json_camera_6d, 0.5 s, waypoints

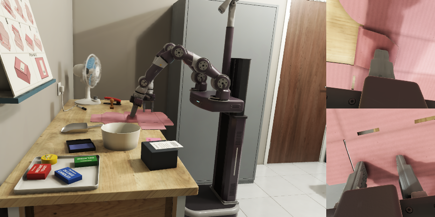R -112 15 1892, -2 100 4, -98 -1 -21, 49. L -194 39 1622, -34 91 24, -22 -32 92, 0. Base. Camera 1281, 6 -98 -20
{"right": {"position": [-0.112, 0.015, 1.892], "rotation": [0.206, 0.042, -0.978, -0.978, -0.012, -0.207], "gripper": 0.049}, "left": {"position": [-0.194, 0.039, 1.622], "rotation": [-0.914, -0.259, -0.312, -0.223, -0.320, 0.921], "gripper": 0.000}, "base": [0.000, 0.000, 0.000]}

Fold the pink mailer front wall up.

{"right": {"position": [-0.113, -0.015, 1.870], "rotation": [0.071, 0.010, -0.997, -0.997, 0.010, -0.071], "gripper": 0.050}, "left": {"position": [-0.169, 0.034, 1.554], "rotation": [-0.909, -0.302, -0.287, -0.135, -0.439, 0.888], "gripper": 0.000}, "base": [0.000, 0.000, 0.000]}
